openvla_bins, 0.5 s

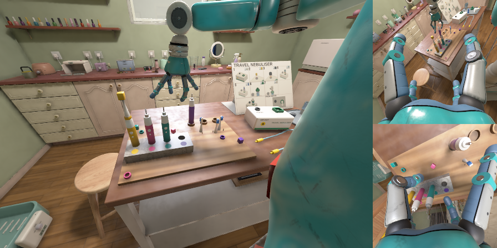R -37 -109 459, -9 82 56, 60 50 -63, 60, tips 0 -37 123, 96 0 108, 0 36 123, -94 0 111. L -356 -55 -45, 49 -9 87, 86 -15 -50, 126, tips 0 73 123, 73 0 123, 0 -73 123, -73 0 123. Base. Head -49 33. Camera 349, 0 -84 -55

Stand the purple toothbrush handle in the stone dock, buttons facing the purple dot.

129 128 130 128 128 125 168 128 115 131 119 128 134 128 142 130 137 128 135 128 128 128 128 128 128 255 128 128 128 128 128 128 128 128 128 128 128 128 128 128 128 128 128
